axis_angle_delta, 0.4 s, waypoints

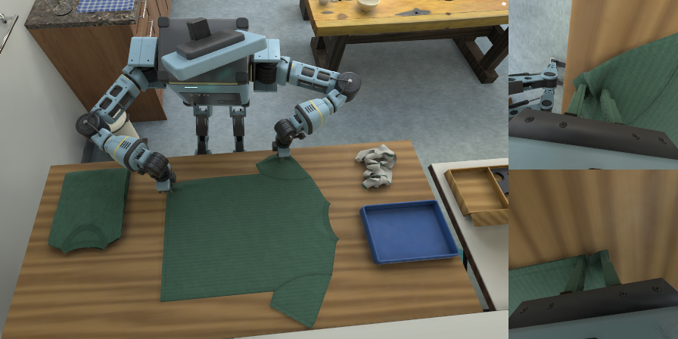R 493 -164 15, 0 1 -100, -99 -11 0, 29. L 326 322 14, -1 0 -100, 99 10 -1, 29. Base. Camera 1046 200 1172, -49 0 -87, -1 100 1

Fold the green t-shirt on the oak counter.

right position: 0.7 0.0 -0.2; rotation: -0.39 -0.92 -0.11 0.6; gripper: 1.7
left position: 0.7 0.1 -0.3; rotation: 0.37 -0.89 0.25 0.6; gripper: 1.7
base: 0.0 0.0 0.0
